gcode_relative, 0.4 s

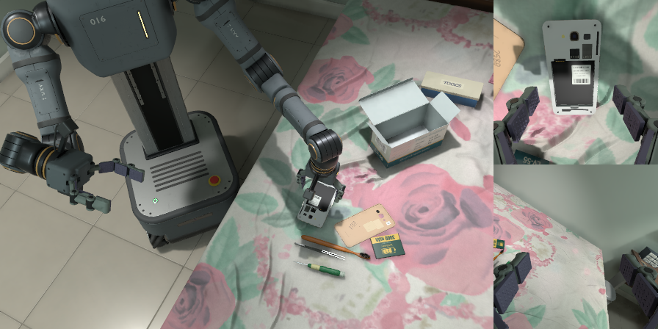R 634 -60 501, 63 76 -13, 71 -50 50, 106. L 519 371 59, -7 -1 -100, -71 -70 6, 92. Camera 1153 73 1204, -57 10 -82, 32 94 -11

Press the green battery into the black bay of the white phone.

T2 G91 G1 X2.7 Y-0.5 Z-27.8 A0.1 B0.6 C0.1 S92.0
